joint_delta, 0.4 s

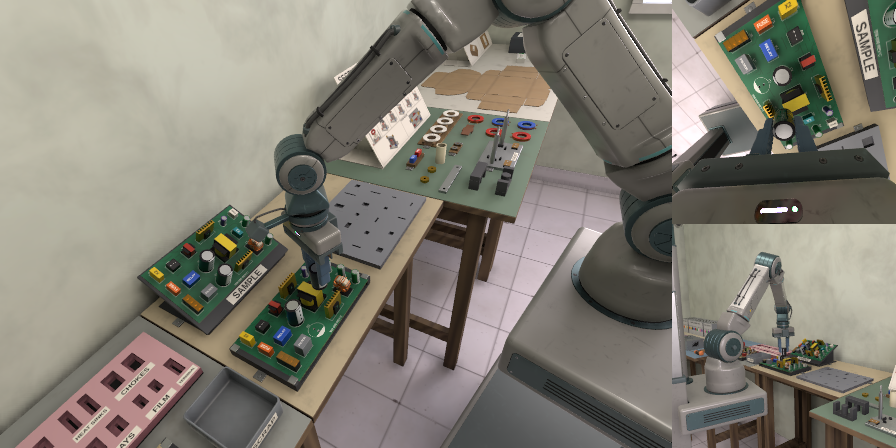R joints -17 36 27 99 -21 50 -27, 476 318 911, 0 0 -100, 99 -17 0, 28. Torso joints 493. Base. Camera 99 608 1398, 57 -53 -63, -73 -68 -9

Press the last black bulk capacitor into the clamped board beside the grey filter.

R461540539488446494391472 B500500500
